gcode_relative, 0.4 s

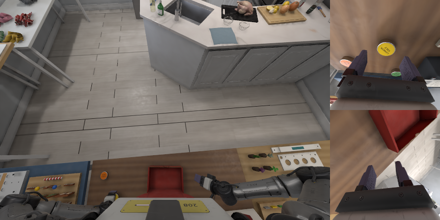R 66 -219 161, 17 47 -87, 30 81 50, 49. L -75 345 68, 0 17 -98, -100 1 0, 81. Base. Head 0 69. Camera 216 0 955, 36 0 -93, 0 -100 0

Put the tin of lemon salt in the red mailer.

T2 G91 G1 X-1.0 Y0.7 Z-32.5
